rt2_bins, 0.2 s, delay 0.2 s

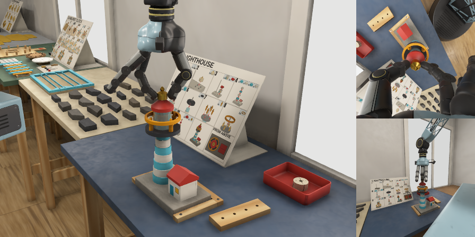R 462 -275 280, 0 1 -100, -52 85 1, 25, tips 0 -26 176, 30 124 157, 0 22 178, -30 124 157. Camera -281 -840 576, 76 53 -37, 57 -82 0

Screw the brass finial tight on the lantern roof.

0 128 128 128 128 128 119 247 128 133 125 128 125 130 128 119 123 128 125 131
